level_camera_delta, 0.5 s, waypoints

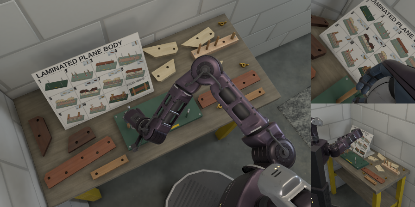R -83 1070 321, -11 99 10, -65 -15 75, 13, tips 13 26 105, 20 51 104, 5 53 106, -9 34 55, -18 33 50. Base. Camera 1177, 1 94 35, 100 -1 0

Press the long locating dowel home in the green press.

R502499501499500497502t500500500i500504502m500500500r500500500l500500500
